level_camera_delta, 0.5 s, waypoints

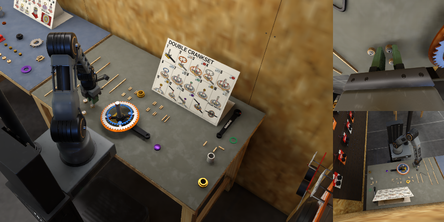R -384 1225 1074, 0 100 0, 79 0 -61, 21. Base. Camera 1273, 0 78 63, 100 0 0

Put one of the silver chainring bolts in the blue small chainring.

R500523500500500500493 B500500500
